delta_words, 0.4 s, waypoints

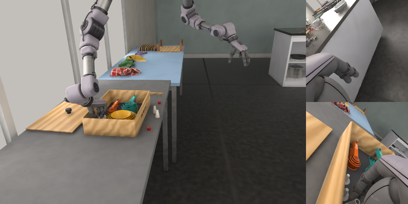R -294 516 1068, 8 99 14, 40 -16 90, 6, tips 15 35 124, 21 57 126, 5 55 126, -12 42 59, -27 39 54. L 522 362 1470, 0 100 0, -65 0 76, 96, tips 15 10 123, 26 -104 125, 5 -104 125, -11 -40 66, -27 -38 59. Base. Camera 573, -1 38 92, 100 4 0

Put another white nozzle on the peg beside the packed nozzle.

R left 1 down 8 tipaway 0 close 6t501507498i500495498m500497499r500500500l500499500 L right 0 tipaway 0t500500500i500500500m500501500r500500500l500500500 B500500500
